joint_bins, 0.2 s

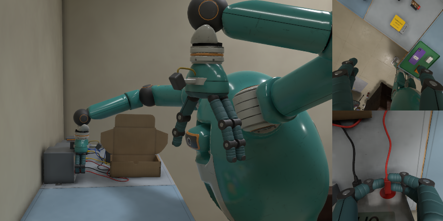R joints 78 78 -72 75 94 -70 -74, 542 -463 795, 3 -1 -100, 2 100 -1, 6, tips 0 -13 130, 12 8 129, -12 11 131. L joints 97 135 -60 120 -59 99 -46, 266 471 1091, 0 0 -100, 50 -87 0, 126, tips 0 75 145, 12 -74 147, -12 -74 147. Torso joints 430. Base. Camera 443 1126 1224, -16 -98 -10, -99 16 1

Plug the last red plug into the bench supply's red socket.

128 128 128 128 128 128 128 45 128 122 129 128 133 129 128 132 129 128 128 128 128 128 128 128 255 128 128 128 128 128 128 128 128 128 128 128 128 128
